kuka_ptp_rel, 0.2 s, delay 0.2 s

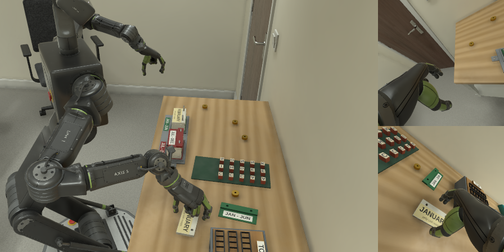R joints 109 134 -117 129 47 -59 44, 229 -541 40, 0 0 -100, 78 -62 0, 77, tips 15 1 124, 24 93 125, 6 92 125, -10 41 65, -21 40 59. L joints 111 71 -111 130 62 -67 66, 432 259 146, 0 0 -100, -100 0 0, 73, tips 15 -3 124, 24 -90 125, 6 -90 125, -10 -40 66, -21 -39 59. Torso joints 418. Base. Camera -155 -1224 880, 40 74 -55, 89 -45 3

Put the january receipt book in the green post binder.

R: PTP_REL {A1 0.39, A2 0.09, A3 -2.52, A4 -0.41, A5 -2.17, A6 1.35, A7 1.04}
R: GRIP(69.0)
R: SET_thumb({thumb_x 0.1, thumb_y 1.2, thumb_z -0.4})
R: SET_index({index_x 0.0, index_y -1.2, index_z -0.4})
R: SET_middle({middle_x 0.0, middle_y -1.1, middle_z 0.0})
